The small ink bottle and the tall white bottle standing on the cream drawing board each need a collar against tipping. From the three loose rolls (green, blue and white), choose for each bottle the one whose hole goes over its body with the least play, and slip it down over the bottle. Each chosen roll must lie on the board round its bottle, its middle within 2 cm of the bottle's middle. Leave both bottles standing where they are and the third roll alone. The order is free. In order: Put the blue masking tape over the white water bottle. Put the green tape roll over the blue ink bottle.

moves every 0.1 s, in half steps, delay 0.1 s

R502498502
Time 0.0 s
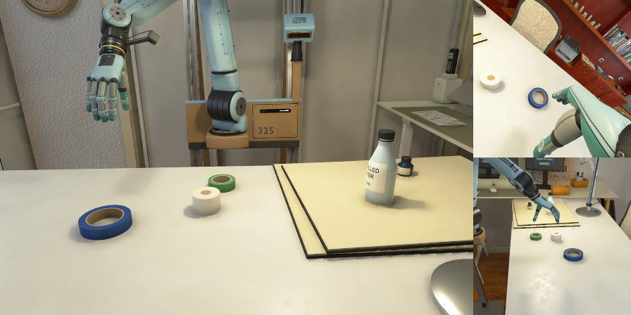C520 R423544457500600500499500400096t515488623i521606624m504606625r487607622l472604602e476459554

Rt500499499i500502499
Rt500492497i500509496m500505498r500503499
Rt499485492i500515491m500514492r500509495l499505497
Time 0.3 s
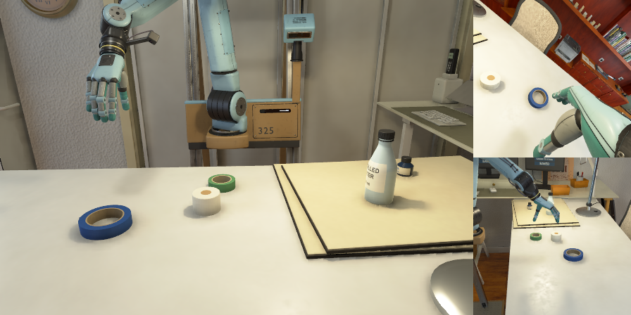C520 R423544457500600500499500400096t515488623i521606624m504606625r487607622l472604602e476459554

Rt501480487i500522485m500516489r500515490l499511492
Rt501483486m500515488r500517488l498517484
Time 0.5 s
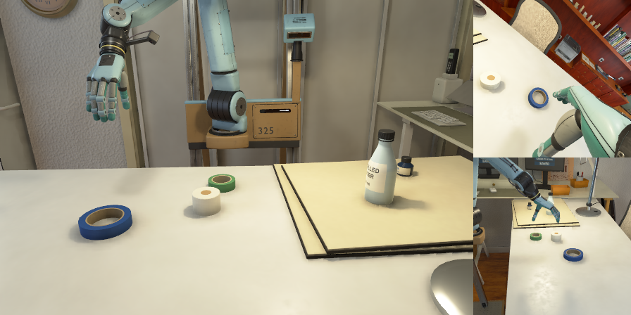C520 R423544457500600500499500400096t515480620i521613621m504612623r487610620l472605602e476459554

Rt500490490i500510491r500511491l499513488
Rm500508494r500507494
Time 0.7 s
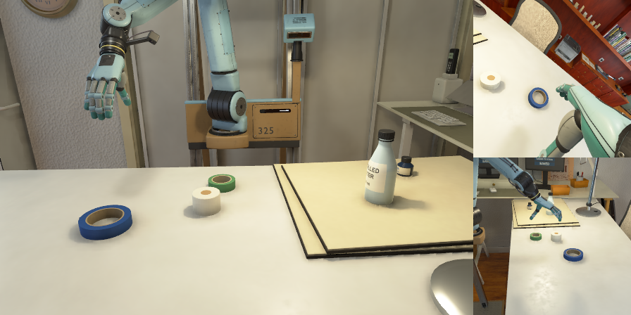C520 R423544457500600500499500400096t516469612i521626611m504623615r487621612l471615594e476459554

Rr500506495l500504495
Ri500499501m500501500r500502499l500502498
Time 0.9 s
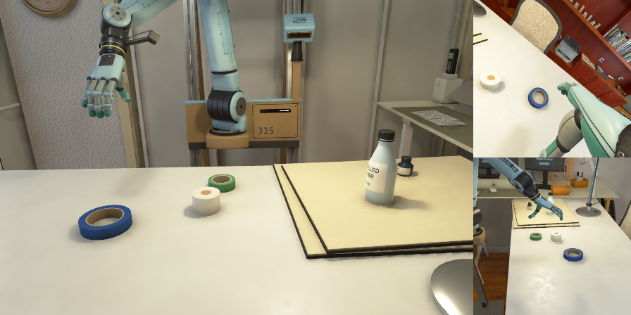C520 R423544457500600500499500400096t515464606i521629608m504627610r487626608l470621588e476459554

R499504496499500496500t500504504i500495504m500494504r500495504l501495505
R494514485497500490500t500507507i500492507m500491507r500491508l501495506
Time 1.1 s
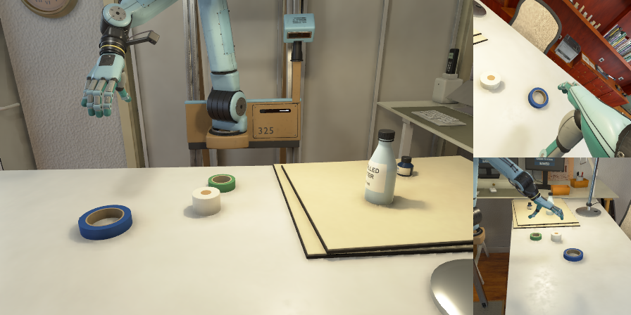C520 R423544457500600500499500400096t515464606i521629608m504630609r487630606l470622587e476459554

R488530470495502479500t500510508i500494504m500495504r500495504
R482548455492502467500t500509506i500494504m500495504r500495504l501497503
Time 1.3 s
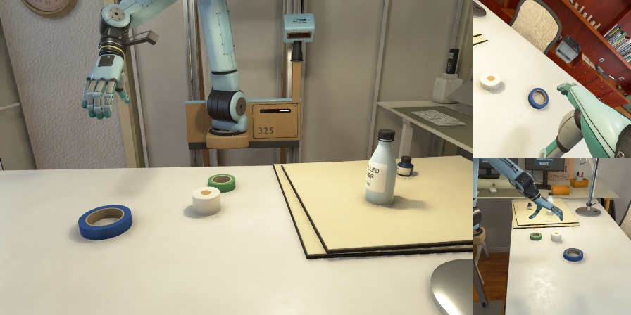C520 R423545457502600500499500400096t515467609i521625612m504624613r487624610l471618591e476459553

R475562444489502458500t500501501i500495503m500496503
R472570436486502452500t500499500i500497503r500497502
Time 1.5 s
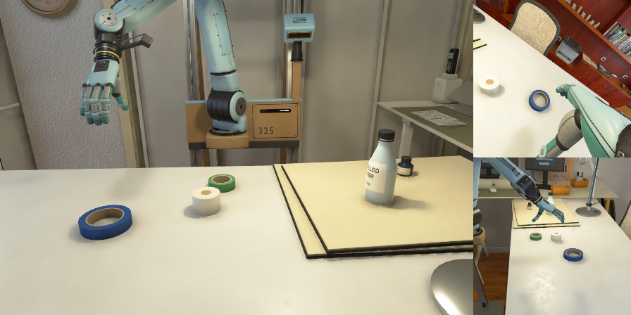C520 R422548454509600498498498400096t515473614i521621614m504622615r487622612l472615594e472460549

R473574432485502450500t500499500
R473574432485502450500t500503502
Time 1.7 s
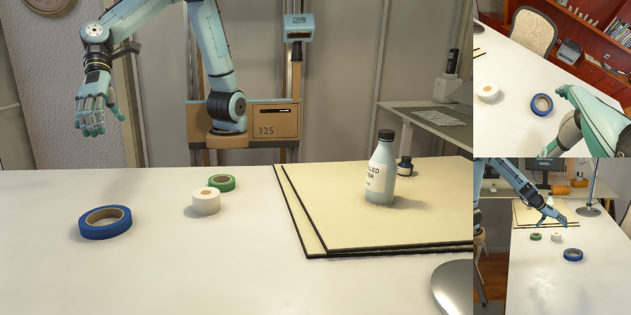C520 R421553448522598495497496400096t515473614i521618616m504619617r487620614l472615594e465463541

R473574430485504450500t500502501i500498501m500499501
R473576432487504450500t500506503i500496502m500497501
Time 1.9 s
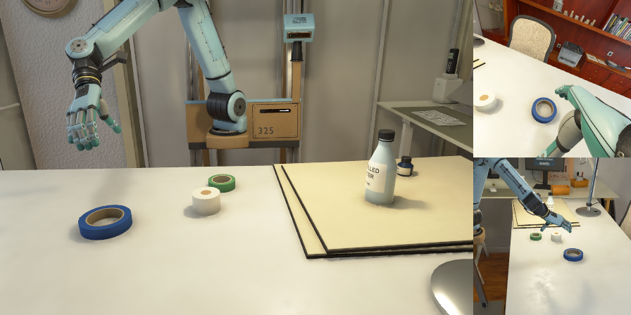C520 R419559443535593491496492400096t515474615i521618617m504619618r487619614l472615594e456468534

R473578432487504450500t500501500i500500499m501500500
R473578432487502448500i500501499m500501500
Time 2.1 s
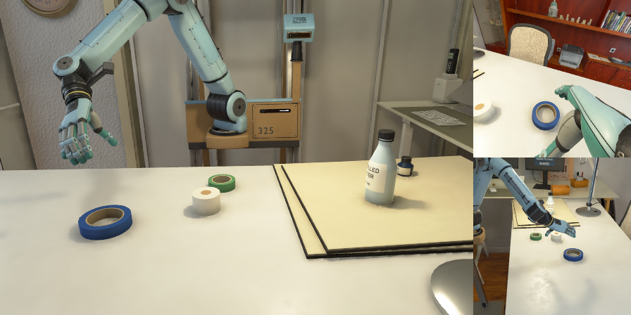C520 R417565437547587488494489401096t515476616i521616618m504618618r487619614l472615594e448474528

R475576432487502450500
R476574436486504452500i500501500
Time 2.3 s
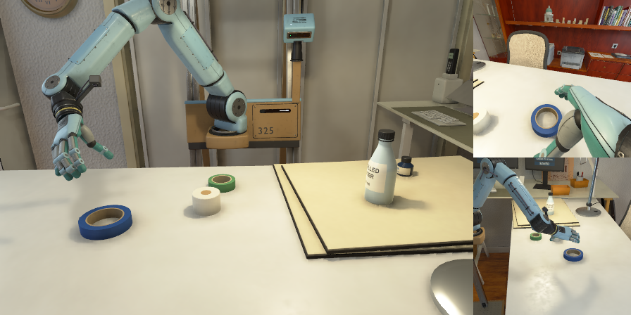C520 R415571431559579485492487401096t515477616i521617617m504618618r487619614l472615594e439481522

R481562445487504460500
R485548460490502468500
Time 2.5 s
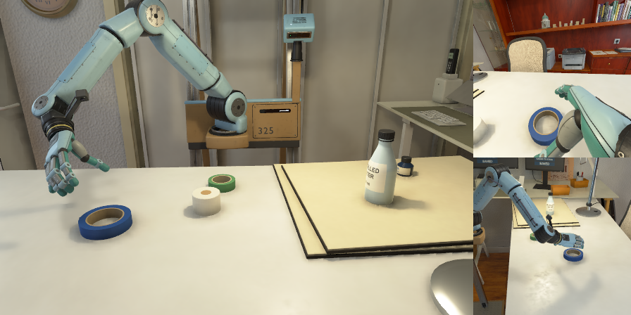C520 R414577425569570482490485402096t515476616i521618617m504619618r487619614l472615594e431490516

R491528475495502479500
R496514487
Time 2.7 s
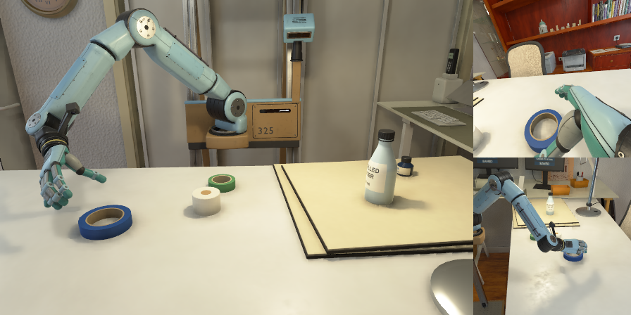C520 R412581421575562479487483402096t515476616i521618617m504619618r487619614l472615594e425497513

hold
R502500498498500498500
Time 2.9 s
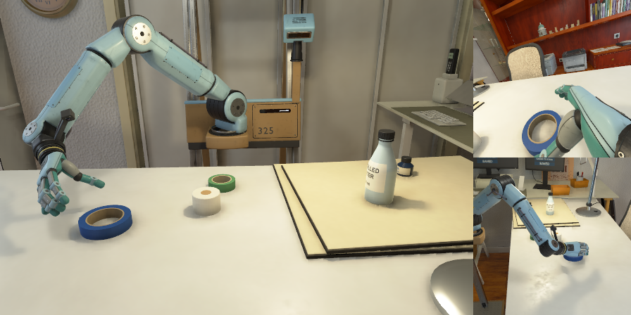C520 R412583420578559479486483402096t515476616i521618617m504619618r487619614l472615594e423500512

hold
hold
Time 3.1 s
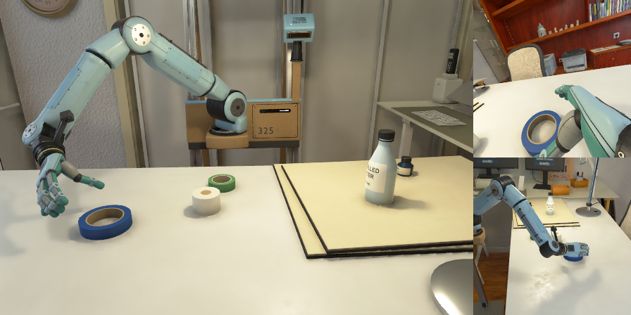C520 R412583419579558479486483402096t515476616i521618617m504619618r487619614l472615594e423501512

hold
hold
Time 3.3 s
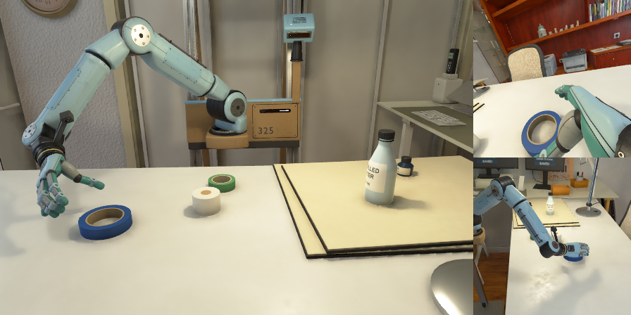C520 R412583419579558478486483403096t515476616i521618617m504619618r487619614l472615594e423501512

hold
R504496503
R503494504
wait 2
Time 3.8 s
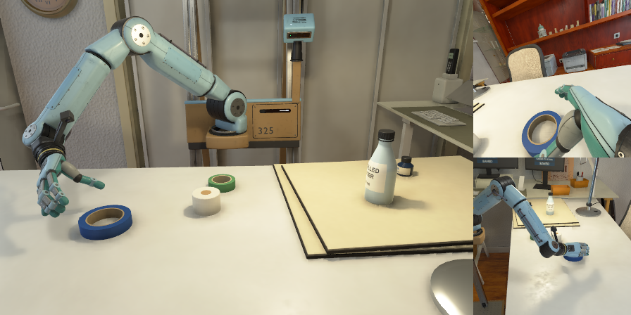C520 R412583419579558478486483403096t515476616i521618617m504619618r487619614l472615594e423501512

hold
hold
R516506500
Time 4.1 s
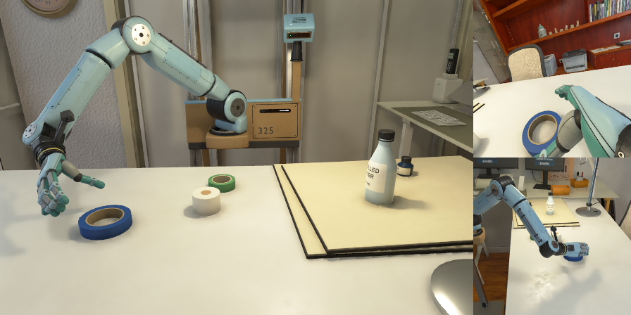C520 R412583420579558478486483403096t515476616i521618617m504619618r487619614l472615594e423500512

R531516498
R547530494
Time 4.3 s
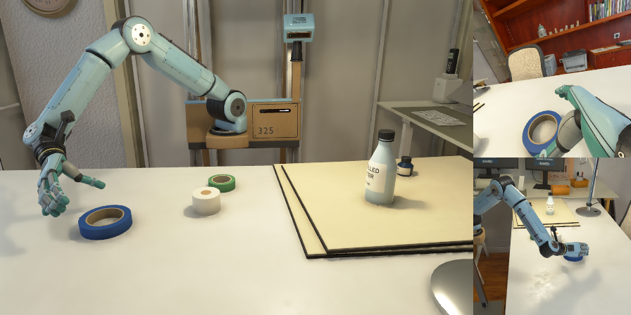C520 R413583419579558478486483403096t515476616i521618617m504619618r487619614l472615594e423500512

R555540493
R549544494
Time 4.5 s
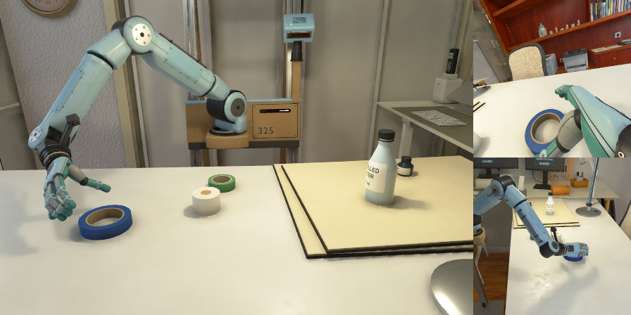C520 R416586419579558479486483403096t515476616i521618617m504619618r487619614l472615594e423500511

R539544497
R524540499
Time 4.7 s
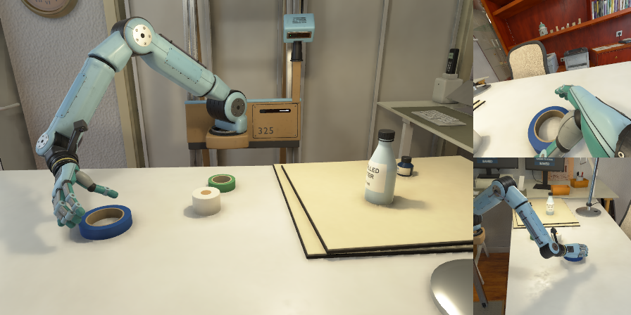C520 R420590418579558478486483403096t515476616i521618617m504619618r487619614l472615594e424501510

R514536500
R508524501
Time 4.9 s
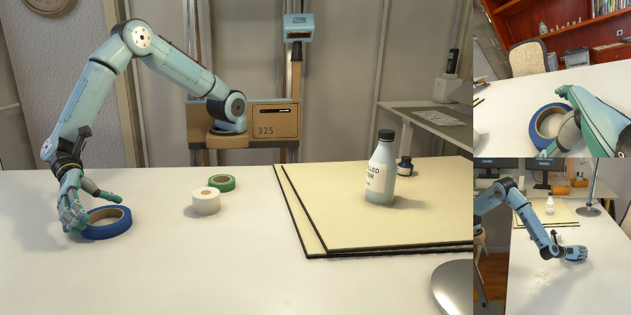C520 R422593418579558478486483403096t515476616i521618617m504619618r487619614l472615594e423502509

hold
hold
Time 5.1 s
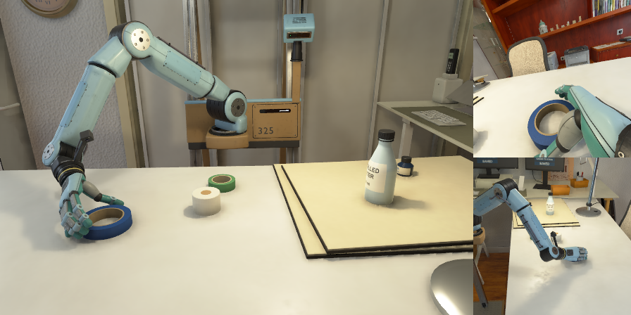C520 R422595418579558479486483403096t515476616i521618617m504619618r487619614l472615594e422504508

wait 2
R502500500
R502502500t500501501i500498501m500497501r500498501l500498501
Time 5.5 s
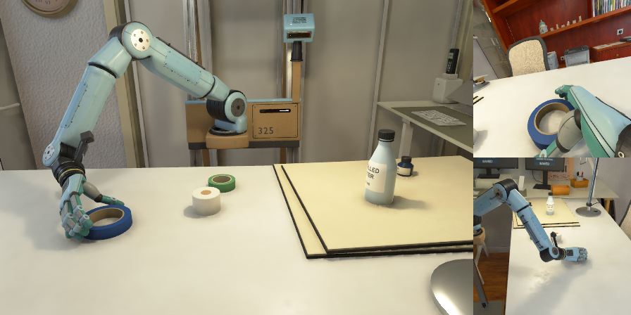C520 R423596418579558478486483403096t515476616i521618617m504619618r487619614l472615594e422504508

Rt500505503i500495503m500494503r500495504l500495504
Rt500508505i500491505m500491505r500492505l500492506
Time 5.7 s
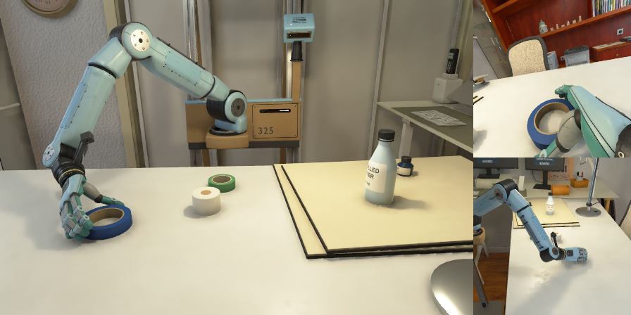C520 R423596418579558478486483403096t515477616i521617617m504617619r487618615l472614595e422505508

Rt500510506i500490506m500490506r500490506l500491507
Ri500490506m500489504r500489504l500491506
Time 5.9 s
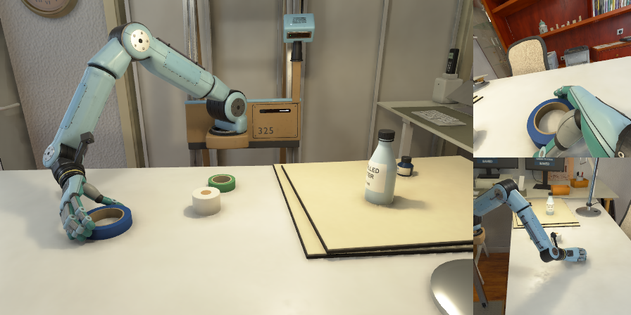C520 R423596418579558478486483403096t515482620i521611621m504611622r487613618l472609599e422505508

Ri500490503m500494501r500489502l500492505
Rt500505502i500500499m500498500r500496501l500498501
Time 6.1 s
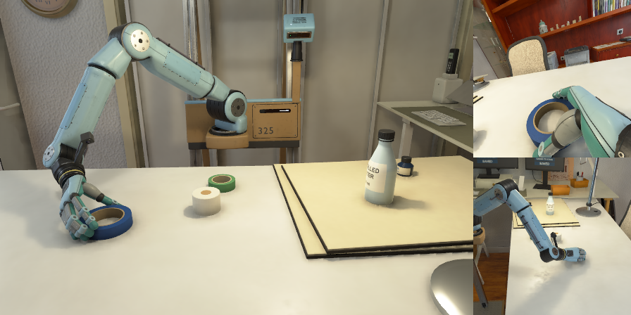C520 R423596418579558478486482403096t515484621i521606624m504609624r487606621l472603603e422505508

Rt500511503i500502499m500498500r500499500
Rt499515504i500503498r500499501
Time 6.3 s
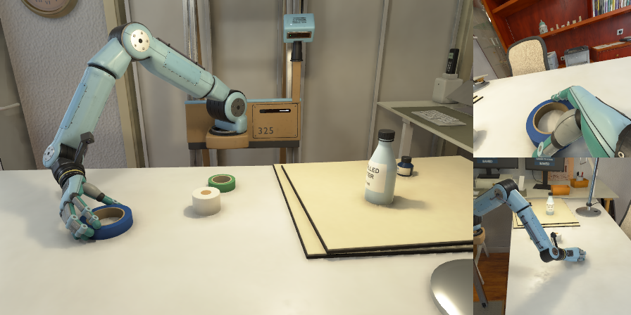C520 R423596418579558478486482403096t515483621i521601626m504609624r487606621l472601604e422505508

Rm500495501r501497501
Ri500501500m500491502r501495502l499501500
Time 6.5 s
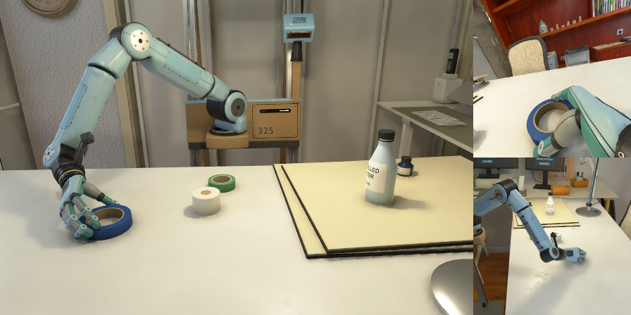C520 R423596418579558478486482403096t515489623i521600626m504611623r487608621l473600604e422505508

Ri500502499r501499500
hold
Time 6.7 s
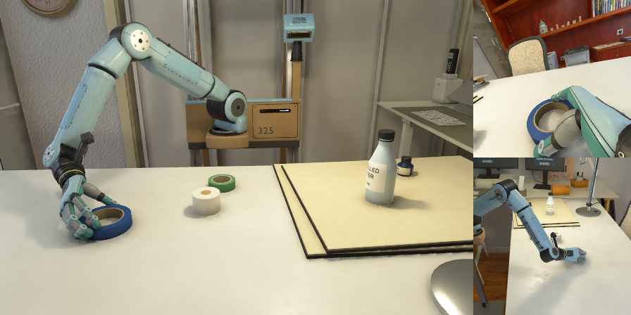C520 R423596418579558478486482403096t515489623i521600626m504611624r487607621l472601604e422505508

Rt498508502m501491502r501498501
Rr501499501
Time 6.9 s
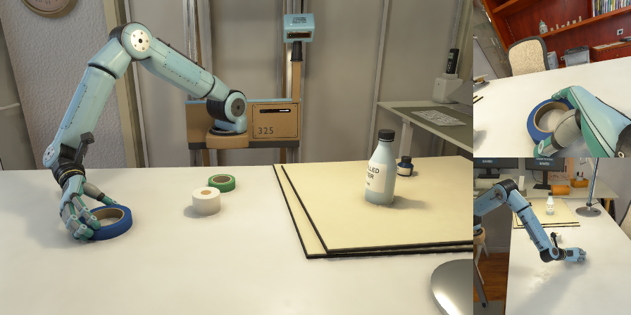C520 R423596418579558478486482403096t515489623i521601625m504611624r487608620l472601604e422505508

R502494502
R504476503t499507502r500496501
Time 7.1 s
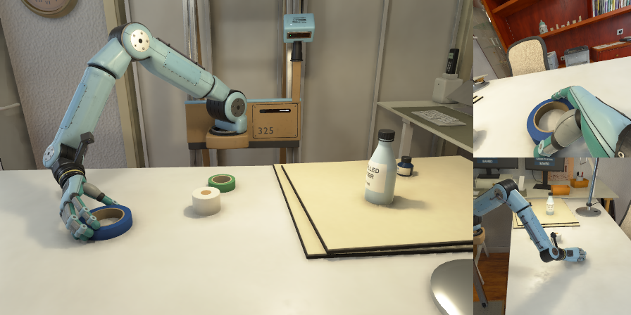C520 R423596418579558478486482403096t515489623i521602625m504611624r488609621l472601604e422505508

R508454501
R524426503500498500500
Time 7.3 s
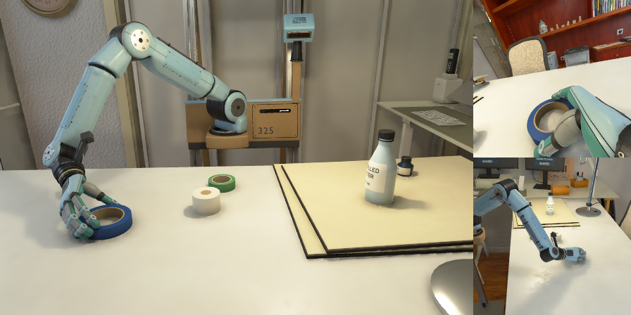C520 R423595418579558478486483403096t514488623i521602625m504611624r488608621l472601604e422504508

R542408504500496500500e550436519
R572402508500490500500
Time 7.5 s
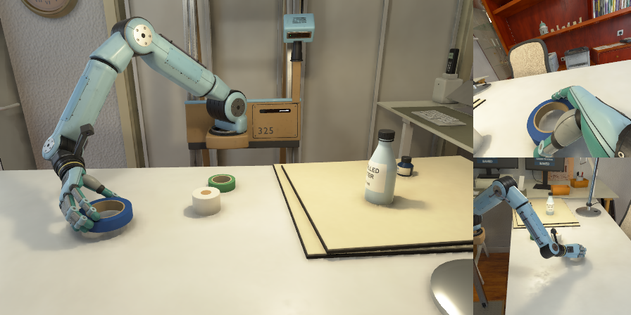C520 R424589418579558479486483402096t515487623i521602625m504610624r487608621l472601604e424501510

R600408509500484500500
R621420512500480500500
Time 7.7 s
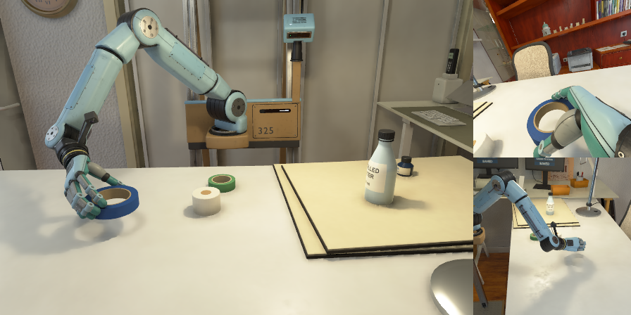C520 R430582418579558481489483402096t515487623i521602625m504610624r487608621l472601604e429496511

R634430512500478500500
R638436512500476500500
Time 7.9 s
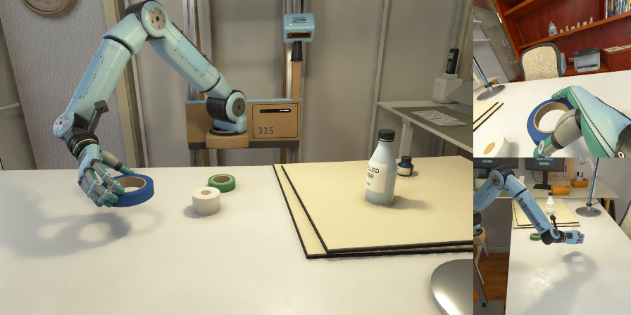C520 R439576419580558485494483402096t515487623i521602625m504610624r487608621l472601604e434490512

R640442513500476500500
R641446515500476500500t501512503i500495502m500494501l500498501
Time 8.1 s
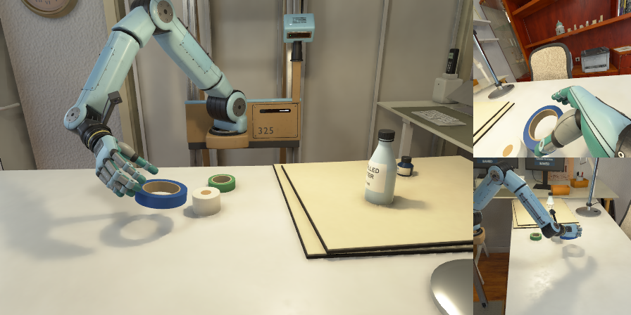C520 R450571420581558490500483401094t514494625i521602625m504603626r488605622l472601604e439486514

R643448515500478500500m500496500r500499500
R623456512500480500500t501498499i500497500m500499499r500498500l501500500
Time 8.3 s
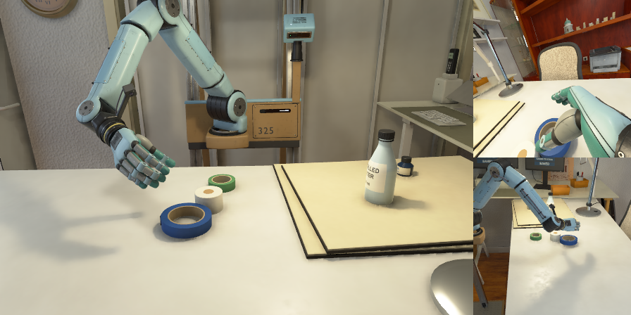C520 R461567421581558495507483402086t515499626i521600626m504601626r488605622l472600605e444483515

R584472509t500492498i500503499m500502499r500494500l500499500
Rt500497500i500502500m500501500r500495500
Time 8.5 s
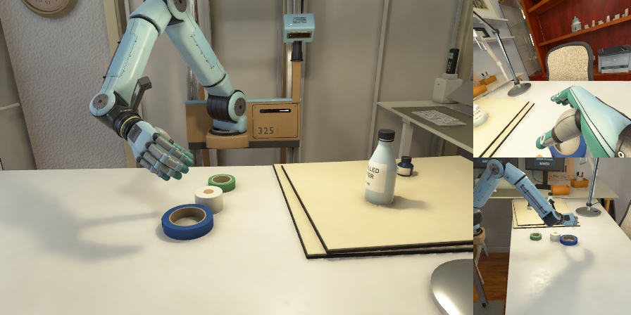C520 R471564422582558500512483402083t515499626i521596627m504600625r488603622l472600605e448480516

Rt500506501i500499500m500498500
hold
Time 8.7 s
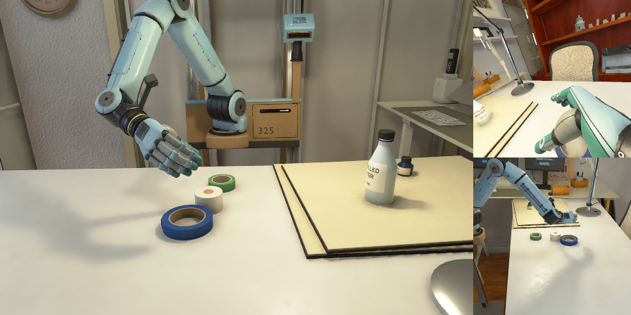C520 R474563423581558501514483402089t515496625i521598627m504601625r488599622l472598605e450479516

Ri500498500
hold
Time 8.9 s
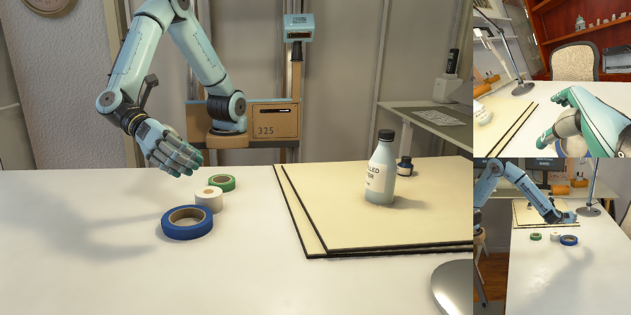C520 R474563423582558501514483402080t515502626i521595627m504599625r488599622l472599605e450479516

R498508498500496500500t500497499i500504499m500503500r500503499l500503499
R493522491500490500500t499484496i500513496m500511497r500511496l500510495
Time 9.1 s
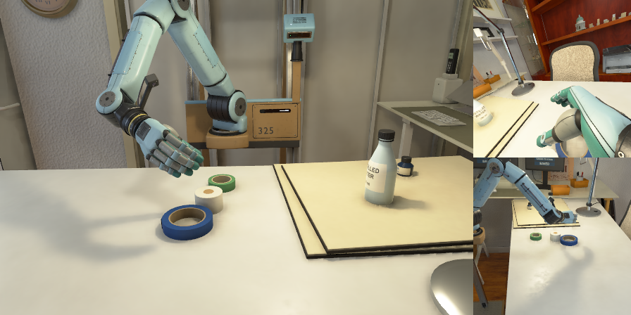C520 R474563423582558501514483402078t515504627i521595627m504598625r488599622l472599605e450479516

R487544480500480500500t500476492i500515494m500518494r500517494l501511493
R482560471500472500500t498478491i500516492m500516493r500516494l500512492
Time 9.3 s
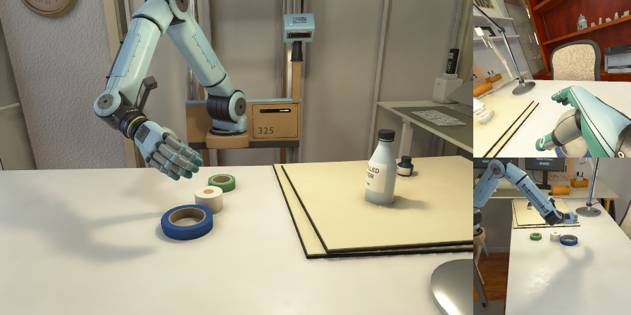C520 R474565422582558504517483403095t515495625i521604625m504606624r488606619l472605602e449480515

R480574469500468500500t498486493i500512494
R482580469498468500500i500507496
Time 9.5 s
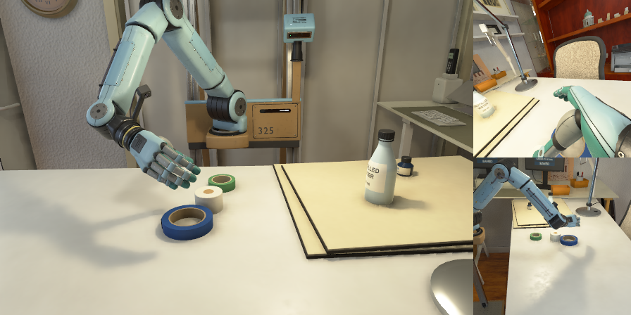C520 R472570420581558510524483404096t514480619i521613620m504617619r488617615l473611598e446485510

R485582478498474500500t502497498l499504497
R490584485t502499499
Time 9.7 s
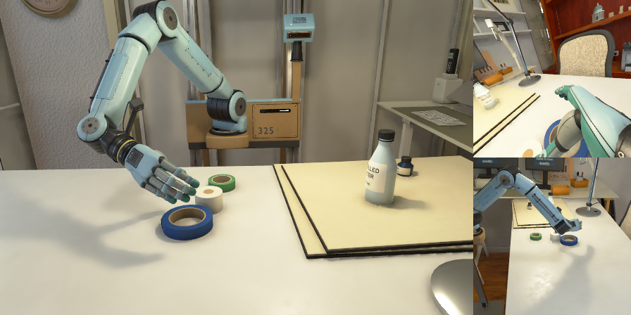C520 R471576417580558517533483407096t513476617i521617617m504618618r488619615l472613596e443492504

R495582493
R498580498
